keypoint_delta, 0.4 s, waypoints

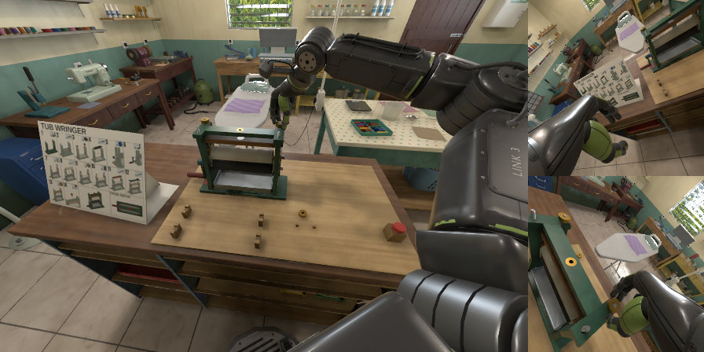R 51 248 528, 1 100 -1, -39 1 92, 30, tips 14 24 124, 24 70 125, 6 69 125, -10 40 64, -22 39 58. L -433 187 91, 0 100 0, 14 0 -99, 40, tips 14 -20 124, 24 -74 126, 7 -75 125, -10 -40 66, -22 -40 59. Base. Head -23 42. Camera 527, 0 67 74, 100 0 0

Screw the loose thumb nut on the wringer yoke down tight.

R502500502530500528468499476t499501500i500500500m500500500r500500503l500500501 L500500500500501495499501504t500500500i500500500m500500500r500500500l500500499 E501500
